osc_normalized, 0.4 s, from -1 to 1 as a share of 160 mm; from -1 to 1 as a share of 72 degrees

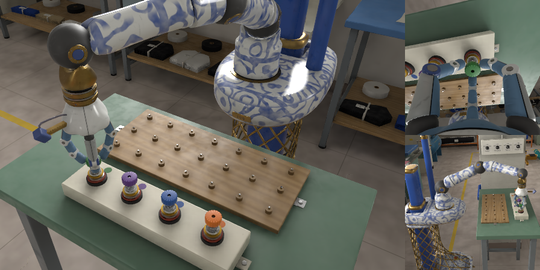R 667 -102 975, 0 -1 -100, -64 -76 1, 32, tips 0 -25 145, 21 12 146, -20 11 146. Base. Camera 1065 374 1498, -69 -38 -62, -50 87 2

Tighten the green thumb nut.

[0.005, 0.000, 0.002, 0.005, 0.012, 0.715, 0.49, 0.000, -0.007, 0.005, 0.010, 0.007, 0.004, -0.014, 0.009, 0.000, 0.000, 0.000, 0.000]
